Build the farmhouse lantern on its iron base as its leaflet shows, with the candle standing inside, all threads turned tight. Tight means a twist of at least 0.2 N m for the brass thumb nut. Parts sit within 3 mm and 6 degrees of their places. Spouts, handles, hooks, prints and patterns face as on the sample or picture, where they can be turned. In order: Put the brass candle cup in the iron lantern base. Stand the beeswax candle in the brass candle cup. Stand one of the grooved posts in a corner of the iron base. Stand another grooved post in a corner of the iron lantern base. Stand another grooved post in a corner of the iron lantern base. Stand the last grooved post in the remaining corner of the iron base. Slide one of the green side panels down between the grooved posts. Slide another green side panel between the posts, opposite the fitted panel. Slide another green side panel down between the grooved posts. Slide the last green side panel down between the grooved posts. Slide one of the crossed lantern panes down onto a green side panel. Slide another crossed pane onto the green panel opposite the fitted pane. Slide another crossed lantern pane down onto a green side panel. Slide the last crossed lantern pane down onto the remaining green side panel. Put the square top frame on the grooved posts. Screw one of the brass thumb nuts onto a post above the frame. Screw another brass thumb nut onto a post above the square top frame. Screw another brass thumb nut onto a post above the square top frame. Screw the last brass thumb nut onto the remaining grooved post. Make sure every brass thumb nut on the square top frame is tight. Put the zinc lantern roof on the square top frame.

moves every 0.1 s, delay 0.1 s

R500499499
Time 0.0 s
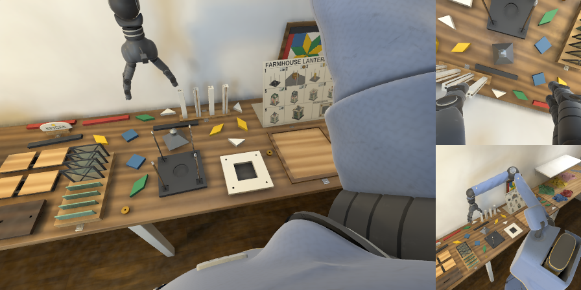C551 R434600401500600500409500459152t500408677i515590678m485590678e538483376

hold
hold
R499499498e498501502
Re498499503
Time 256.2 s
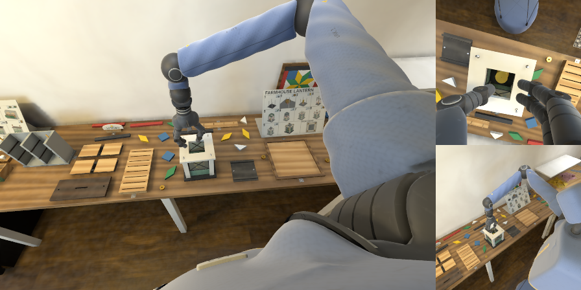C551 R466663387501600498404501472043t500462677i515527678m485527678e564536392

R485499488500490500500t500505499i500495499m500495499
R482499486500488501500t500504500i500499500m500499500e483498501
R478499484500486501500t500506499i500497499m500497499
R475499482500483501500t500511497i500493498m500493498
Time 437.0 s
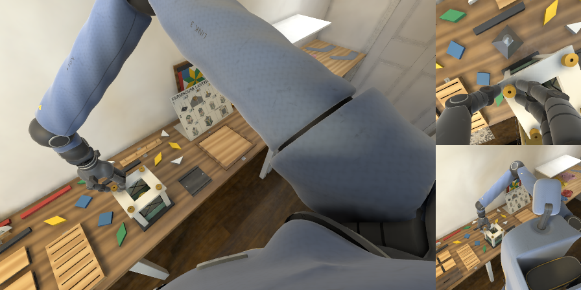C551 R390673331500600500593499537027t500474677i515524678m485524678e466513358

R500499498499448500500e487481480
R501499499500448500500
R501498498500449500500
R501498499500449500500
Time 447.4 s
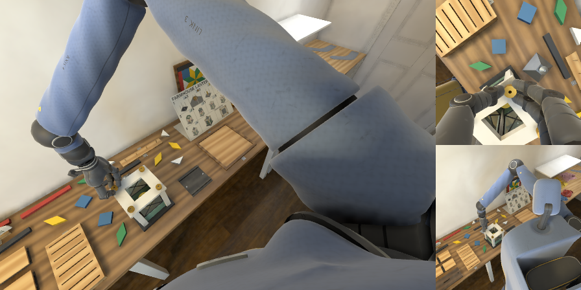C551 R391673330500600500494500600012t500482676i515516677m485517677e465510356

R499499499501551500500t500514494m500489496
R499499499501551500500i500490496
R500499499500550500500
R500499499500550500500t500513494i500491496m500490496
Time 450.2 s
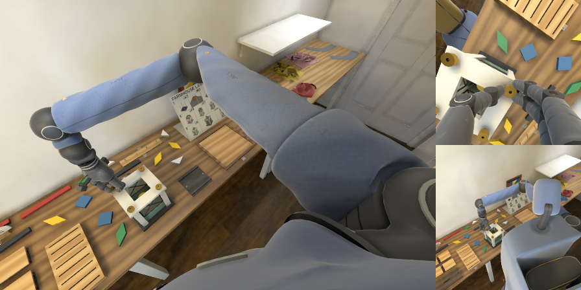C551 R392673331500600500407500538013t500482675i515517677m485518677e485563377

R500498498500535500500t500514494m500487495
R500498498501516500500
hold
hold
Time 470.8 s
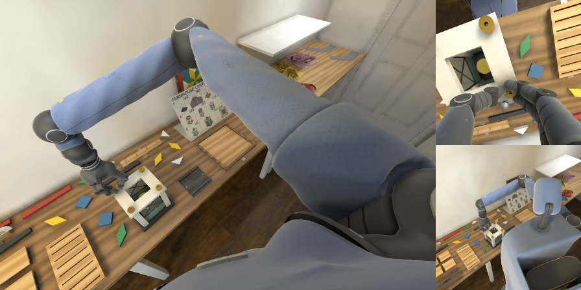C551 R392674331499600500410499457004t500484675i515501672m485519678e483551376

Ri500504503
hold
R499499499500500500500i500505504
hold
hold
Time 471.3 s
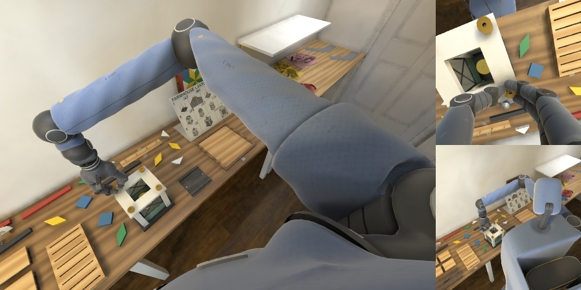C551 R392674331499600500409499459004t500484675i515501673m485519678e483551376

Rt500526486i500506504m500467484
R500499498
R500499498500500500500
Rm500466483
R499500498
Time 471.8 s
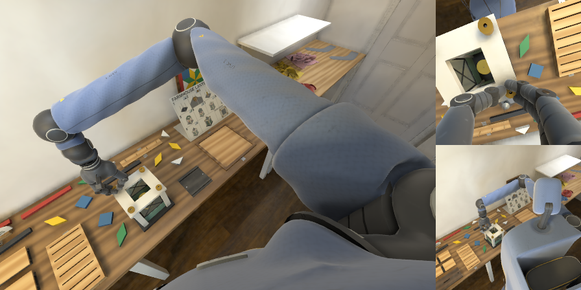C551 R392674331499600499409499459004t500485674i515502674m485520679e483551376

Rt500523488m500471487
Rt500511495i500502501m500483493
Rt500499500i500501500m500499500
Rt500498500i500502500m500501500
Rt500498500i500504501m500502500
Rt500497500i500506501m500503500
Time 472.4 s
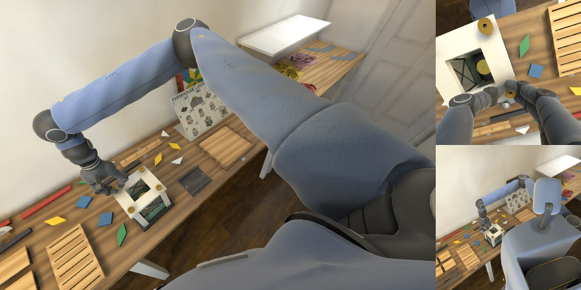C551 R392674331499600499409499459007t500482674i515501673m485523679e483551376

Rt500493501i500518503m500506499
Rt500491502i500526505
Rt500494501i500529505m500503499
Rt500498501i500525505m500498500
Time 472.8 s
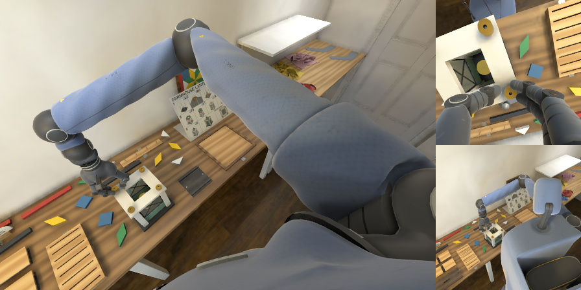C551 R392674331499600499409499459026t500474676i515518676m485528678e483551376

Ri500505502
R499493499501500500500i500495500e498490499
R499483500e497473498
R507479509501496500500e506468502
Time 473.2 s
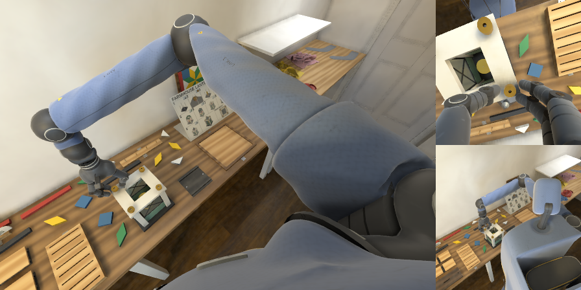C551 R392672331499600500409499459031t500474676i515528678m485526678e483549376

R519480522500488499500i500498500e522473510
R530487532500483499500e533482515
R534492537500480499500e537484516
R532496537500480499500e535487514
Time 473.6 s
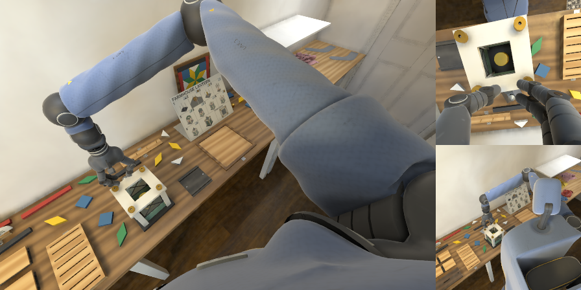C551 R401665342500600501419500442029t500474676i515526678m485526678e491537380

R530500533500482499500e531490511
R521503523500487499500
R511509512500493499500
R504509504
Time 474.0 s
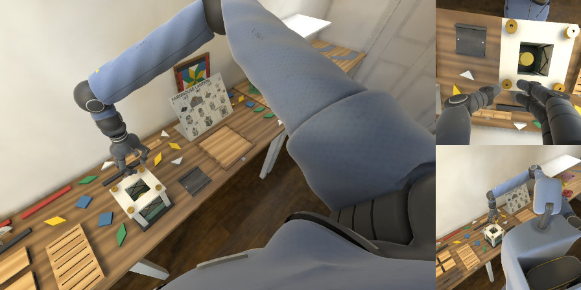C551 R412666355500600500435500424029t500474676i515525678m485525678e503532384

R501504501
R500500499500500500500
hold
hold
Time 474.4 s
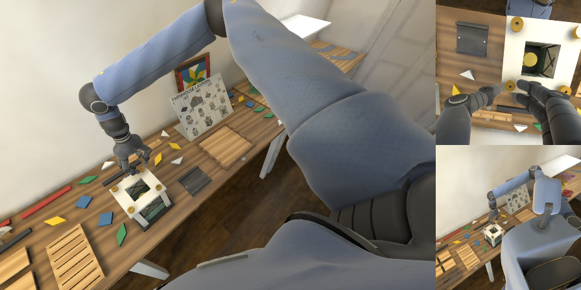C551 R413668356500600500436500423029t500474676i515525678m485525678e505534385

hold
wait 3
R499499498
hold
hold
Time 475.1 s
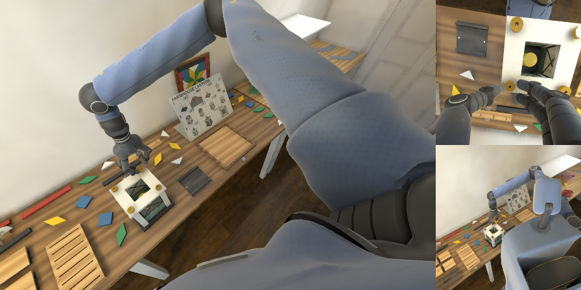C551 R413668356500600500436500424029t500474676i515525678m485525678e505534385

hold
R499504498500499500500
R500510498
R500512499
R499510499
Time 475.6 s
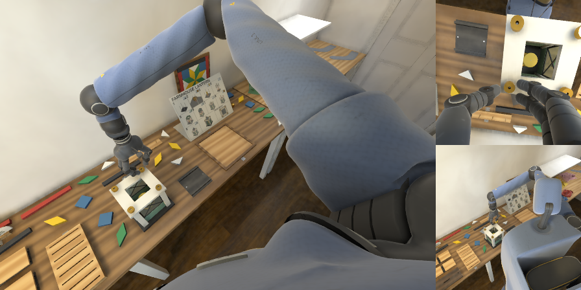C551 R413671356500600500436500423029t500474676i515525678m485525678e504535385

R499505498
R500501498
hold
hold
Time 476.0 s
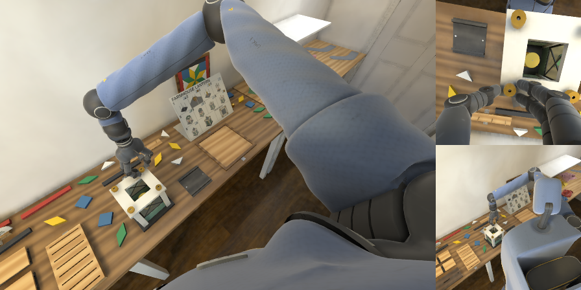C551 R413674356500600500436500423029t500474676i515525678m485525678e504538385

R500500499t500504500i500496500m500495500
Ri500495500
R500500499t500504500i500495500m500495500
Rt500504500i500495500m500495500
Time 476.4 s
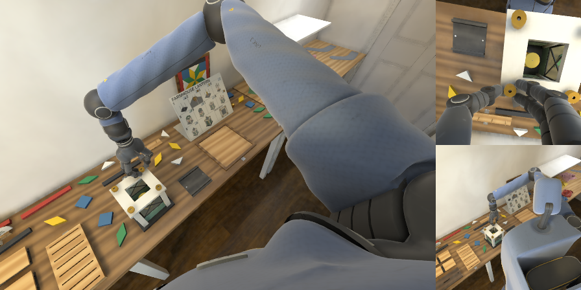C551 R413674356500600500436500423022t500477676i515522678m485522678e504538385

Rt500504500i500495500m500495500
Rt500504500i500499500m500494500
Rt500506498i500495498m500495498
R500500499500504500500t500517492i500486494m500487494
R500500499500508500500t500527486i500478490m500479490
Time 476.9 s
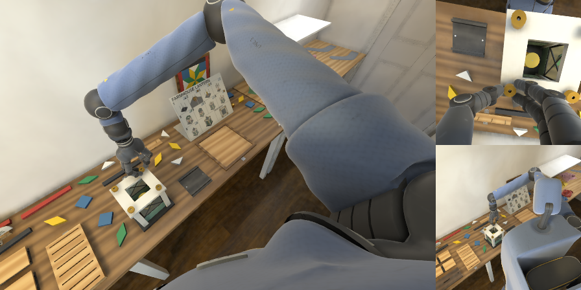C551 R413674356500600500436500423017t500480677i515519679m485519679e504538385

R500499499501512500500t500528485i500478490m500477490
R500499498501514500500t500527486i500478491
R500499498500515499500e499504500
R499499498500516499500
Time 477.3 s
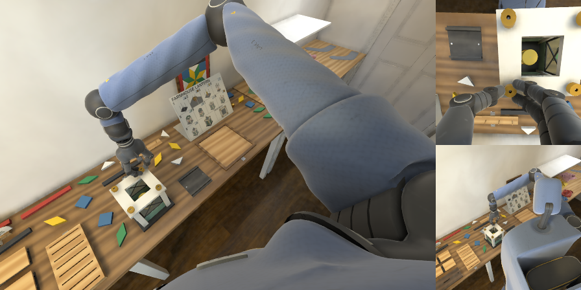C551 R413674356499600500425500434013t500482675i515517677m485518677e506540386

R499499499500514500500t500526487
R499499499500512500500
R499499499501511500500
R499499499501511500500
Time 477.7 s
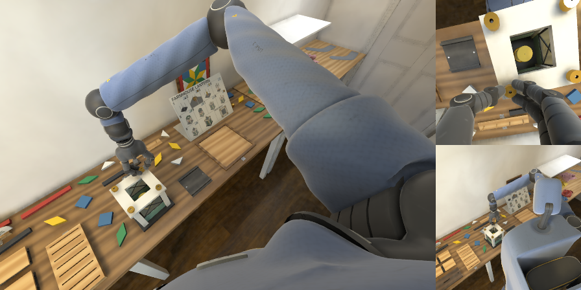C551 R413674355500600500413500451011t500483675i515515677m485517677e506542386

R499499499500511499500
R499499500500510499500i500482492m500477490
R499499500500508500500
R499499500501505500500
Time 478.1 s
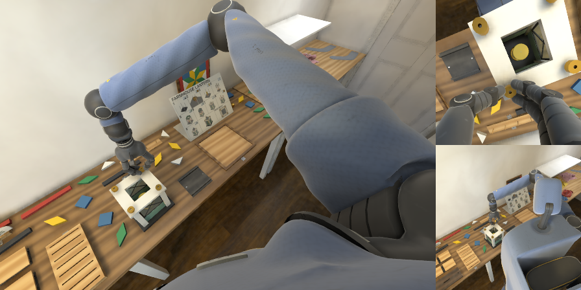C551 R413674355500600500406500465010t500483675i515514676m485518677e507544386

R499499500501504500500
R499499500500505500500
R499499500500505499500
R499499500500504499500
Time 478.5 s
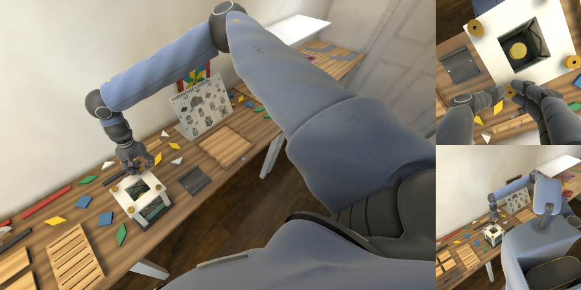C551 R413674355499600500404500471010t500483675i515514676m485518677e507545387

R499499500500504500500i500484493
R500499499500500500500
hold
hold
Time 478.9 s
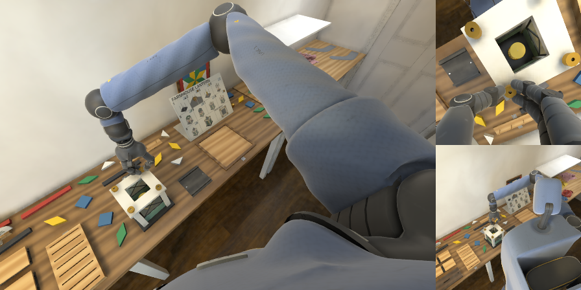C551 R413674355500600500404500474010t500483675i515514677m485518677e507545387

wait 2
Rt500519491i500488495m500483493
Rt500506498i500497499m500495499
Rt500499500i500501500m500501500
Rt500498500i500502500m500502500
Rt500497500i500503500m500503500
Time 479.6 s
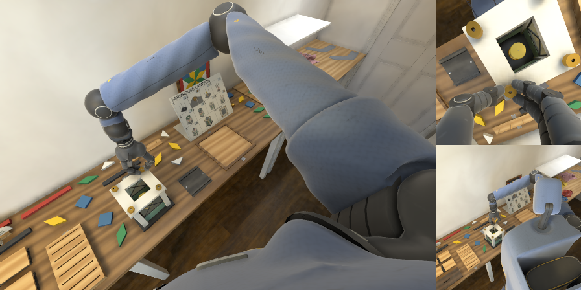C551 R413674355500600500404500473014t500481676i515515677m485520678e507545387

Rt500496500i500505500m500504500
Rt500494500i500508500m500505500
R499499498t500496501i500509501m500505501
Rt500497501i500505501m500505501
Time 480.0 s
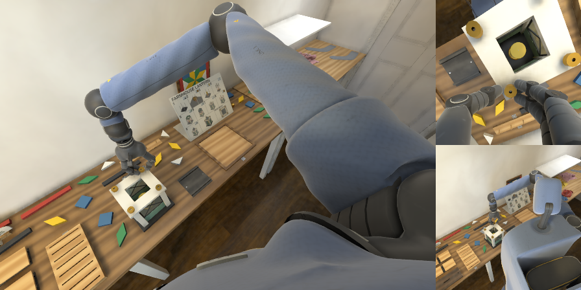C551 R413674355500600500404500474024t500476676i515522677m485523677e507545386

Rm500505501
R500497498
R500488498500499500500t500499500
R504479495500495500500m500499500
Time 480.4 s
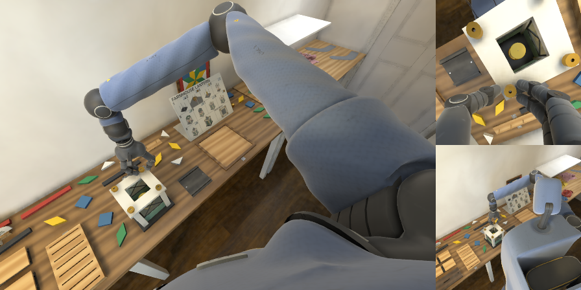C551 R414673355500600500404500474030t500474676i515525678m485528678e507545386

R515478484500484500500m500497500
R526483475500473500500e513480502
R532490469500467499500
R533494468500465499500
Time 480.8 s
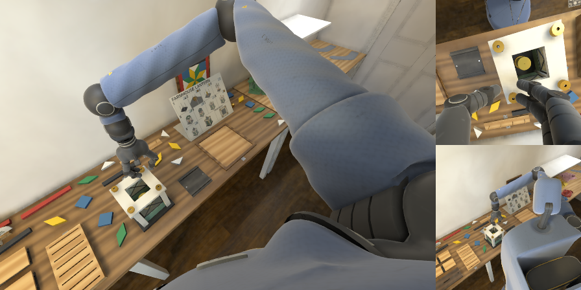C551 R422665348500600500415500447030t500473676i515525678m485526678e512538387

R532499469500467499500
R527501474500471499500e507494501
R518507481499480499500e504500501
R509511489499490499500
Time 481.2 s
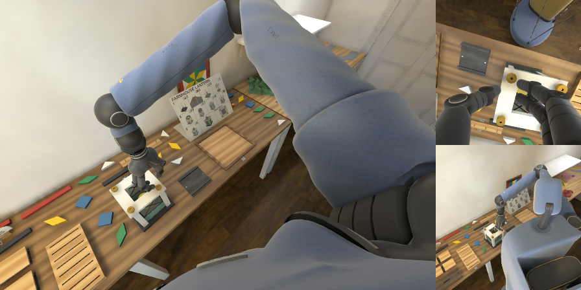C551 R435666336500600501449501414030t500473676i515525678m485525678e515533388

R503507495
hold
R500499499500500500500
hold
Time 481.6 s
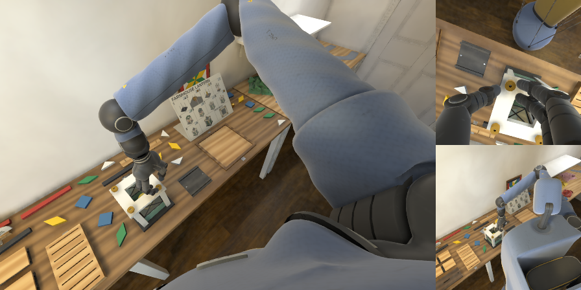C551 R436668334500600500453500412030t500473676i515525678m485525678e516534388

hold
R499499498
R499500498
R500505498
R500510497
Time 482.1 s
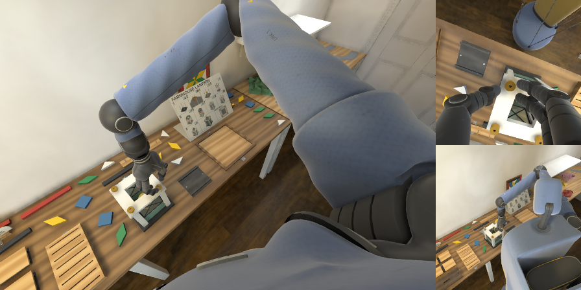C551 R436668334500600500453500412030t500473676i515525678m485525678e515534388

R500511497
R500510498
R500506499
hold
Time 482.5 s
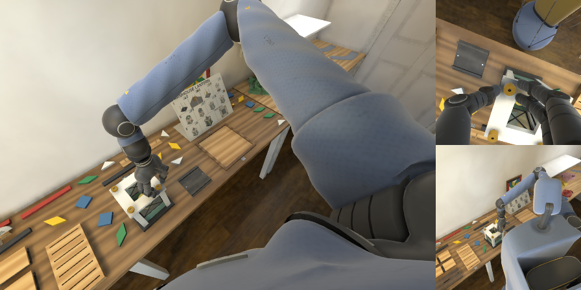C551 R437673334500600500453500412030t500473676i515525678m485525678e515538388

hold
Ri500499500m500499500
R499499499t500505500i500495500m500495500
R499500499
R499500499t500505500i500495500m500495500
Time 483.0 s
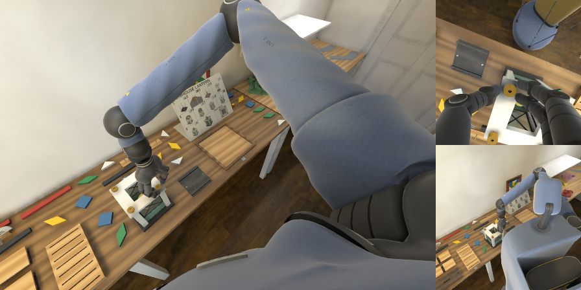C551 R437674334500600500453500412027t500475676i515524678m485524678e515539388

Rt500505500i500495500m500495500
Rt500504500i500495500m500495500
Rt500499500i500499500m500495500
Rt500501500i500499500m500499500
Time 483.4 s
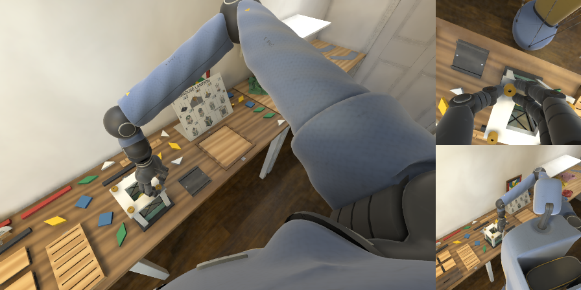C551 R436674334500600500453500412016t500480677i515519679m485518678e515539389

R500500499500504500500t500512495i500491496m500492496
R500500499500508500500t500524490i500482493m500483493
R500500499500512500500t500530485i500477490m500477490
R500500498500514500500
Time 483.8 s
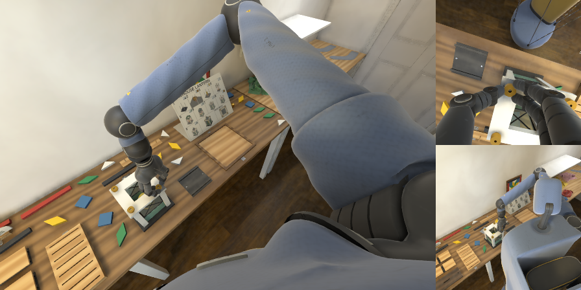C551 R437674334500600500447500416013t500482676i515517677m485517678e516540389

R500499498501516500500m500477490e502503501
R499499498501516499500
R499499498500511499500
R499499499500499500500
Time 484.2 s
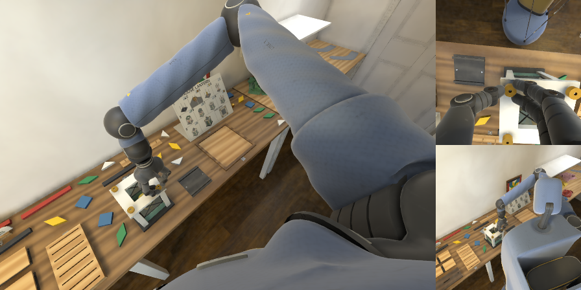C551 R437674334500600500431500427012t500482676i515517677m485517677e515541389

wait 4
Rt500524488i500481492m500481492
Rt500510496i500492497m500492497
Rt500499500i500501500m500501500
Rt500498500i500502500m500502500
Rt500498500i500503500m500503500
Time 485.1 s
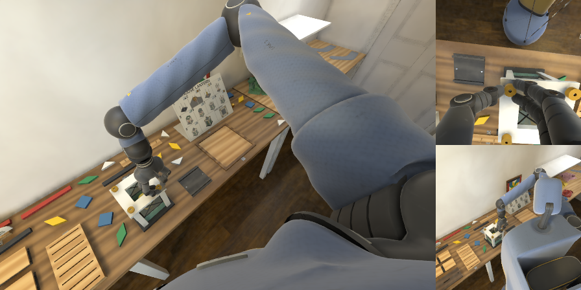C551 R437674334500600500432500426015t500481676i515518678m485518678e516542389

Rt500497500i500503500m500503500
Rt500494500i500505500m500506500
R500499498i500506500m500506500
Ri500506500m500506500
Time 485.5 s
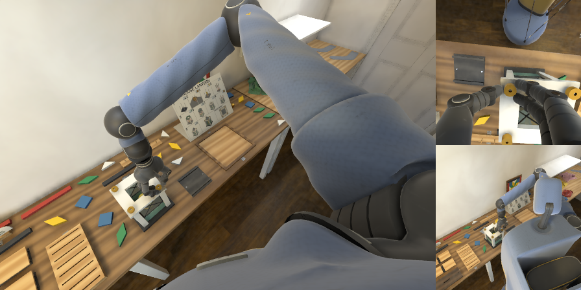C551 R437674334500600500432500427023t500477676i515522678m485522678e516542389

Ri500503500m500503500
Ri500500501m500500501
R499491498
R498481497500499500500i500499500
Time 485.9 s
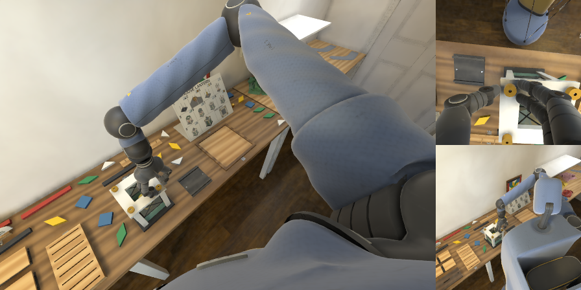C551 R437674334500600500432500427030t500474676i515527678m485526678e516542389

R489479487500494500500i500499500m500499500
R477482475500487500500e469486489
R467488466501483499500
R463493462501481500500
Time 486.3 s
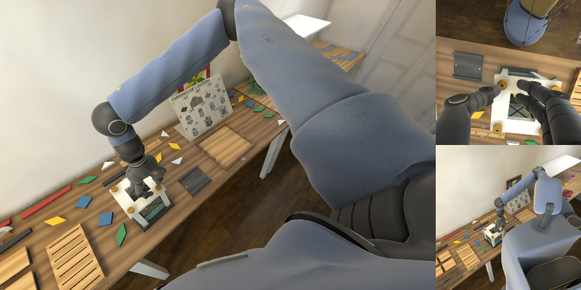C551 R431667328500600500439500420030t500474676i515526678m485525678e509536386

R465497463500481500500
R471500468500483500500
R481505478500489500500e474504488
R489510488500494501500e485507493
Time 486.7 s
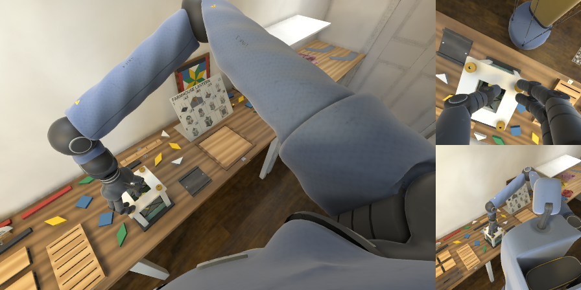C551 R418666314501600501464501407029t500474676i515525678m485525678e490535379

R496508494
hold
R500500499500500500500
hold
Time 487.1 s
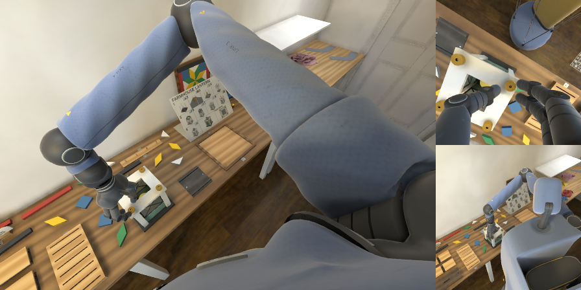C551 R415669311500600501469501405029t500474676i515525678m485525678e485537377

hold
R499505498499500500500
R500510498499499500500
R500511498
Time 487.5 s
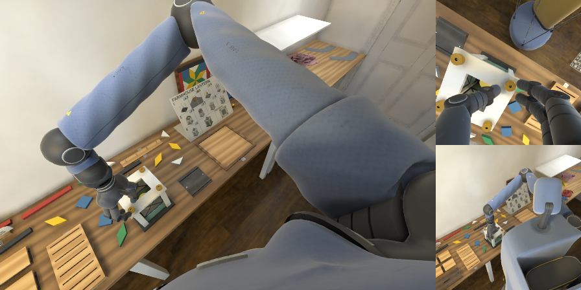C551 R415670310500600500469500405029t500474676i515525678m485525678e485538377

R499509498
R499506498
hold
hold
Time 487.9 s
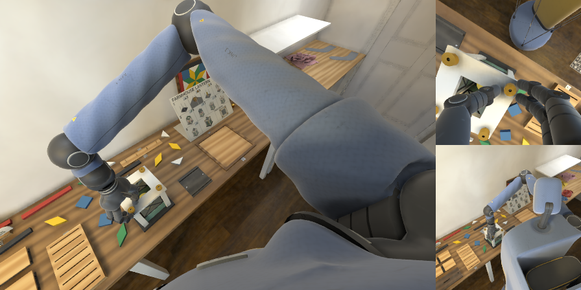C551 R415675310500600500470500405029t500474676i515525678m485525678e485542377

hold
R500500499t500504500i500494500m500494500
hold
Rt500504501i500494500m500494500
R500500499t500504500i500494499m500499499
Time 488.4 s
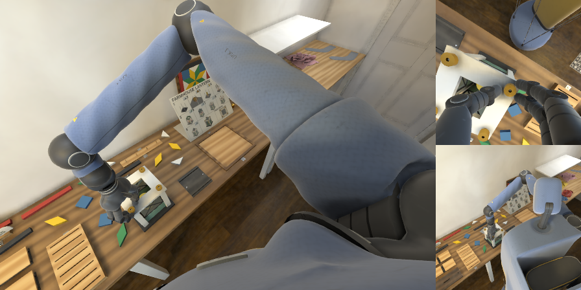C551 R415675310500600500470500405025t500476676i515523678m485523679e485542377

Rt500505500i500494500
Rt500506500i500499500
R500500499500501500500t500502500
R500501499500504500500t500510495i500490496m500491497
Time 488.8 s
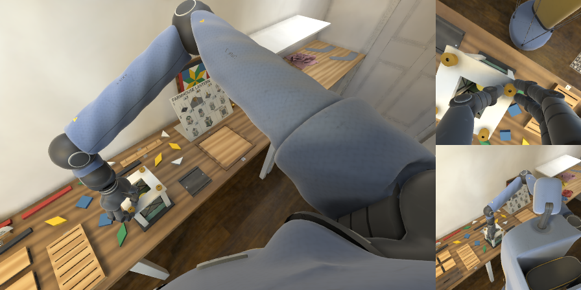C551 R415675310500600500470500405017t500481677i515519679m485522678e485542377

R499501498500508500500t500520490i500481492m500483494
R499500498500511500500t500528485i500474488m500478491
R499499498500514500500t500527486i500476490
R499499497501516500500i500476490e501504500
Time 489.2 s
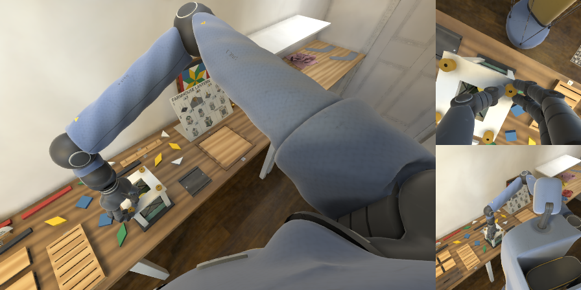C551 R415675310500600499460499408012t500483675i515517677m485518677e486544378

R499499498501516500500
R499499498500500500500i500477490
hold
hold
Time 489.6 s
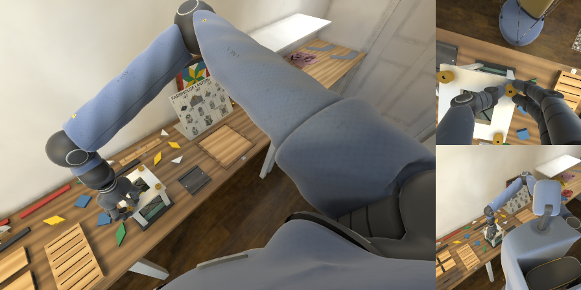C551 R415672310500600500445500416012t500483676i515516677m485518677e486542378

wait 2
Rt500526487i500478491m500482493
Rt500513495i500489496m500491497
Rt500499500i500500501m500500501
Rt500498500i500501500m500501500
Rt500498500i500503500m500503500
Rt500498499i500504499m500504499
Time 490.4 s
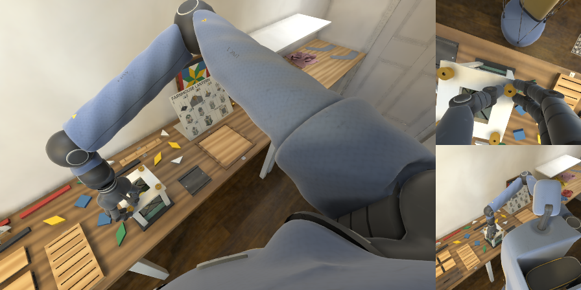C551 R415672310500600499450499413015t500480676i515517678m485519677e486542378

Rt500495500i500507500m500506500
Rt500494500i500507500
Rt500493501i500507501m500502501
R500493499t500494501m500501501
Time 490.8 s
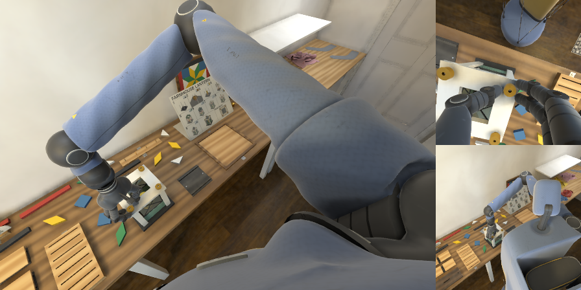C551 R415672310500600499450499414027t500475676i515524678m485524677e486542378

R499483500
R490479507t500502500i500498500m500499500
R477481518t500508498i500493498m500496499
R467486528501501500500t500503499i500497499m500498499
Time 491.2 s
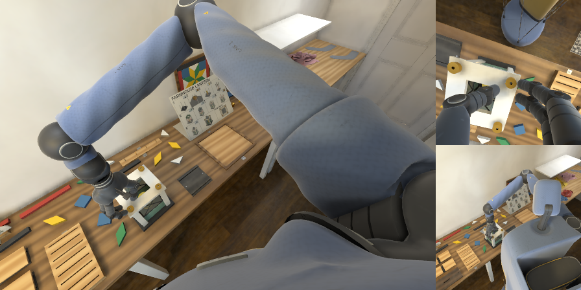C551 R412666313500600500450499414030t500473676i515526678m485525678e487538378

R462493533t500499500i500501500m500501500e492493495
R463497533500501499500t500497501i500502501e488497493
R467499530m500502501e489500494
R476504521501501501500
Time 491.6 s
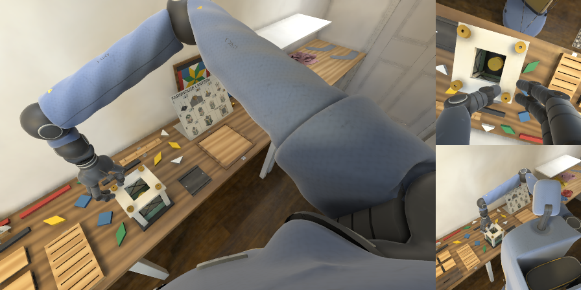C551 R396663327501600499448500414028t500474676i515525678m485524677e484535375

R486510511
R494509503
hold
R500500499
